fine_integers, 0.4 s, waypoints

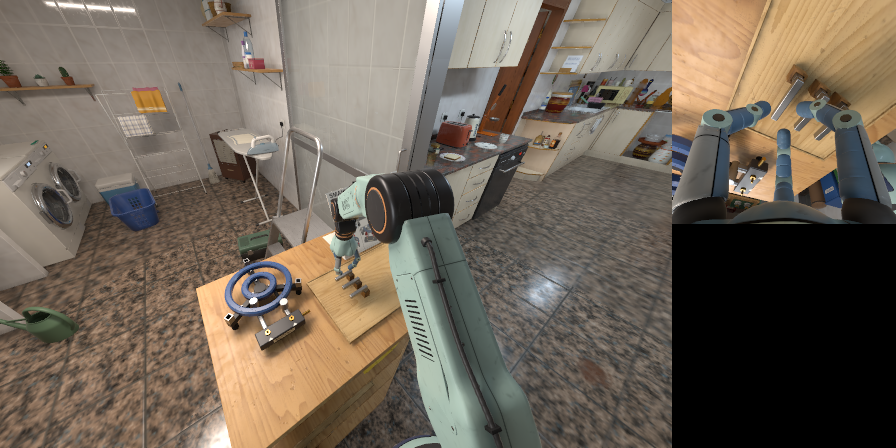R 560 -82 98, 0 1 -100, -98 -20 0, 35, tips 0 -26 147, 21 12 146, -22 12 146. Base. Camera 50 174 713, 74 -33 -59, -41 -91 0
55959,-8176,9788,-24316,19865,112,3451,0,-2587,14676,2139,1244,14635,-2188,1240,14638,0,0,0

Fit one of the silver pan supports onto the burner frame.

55666,-9382,8615,-24193,20010,119,3471,0,-2570,14698,2202,1273,14622,-2158,1275,14663,-15,18,0
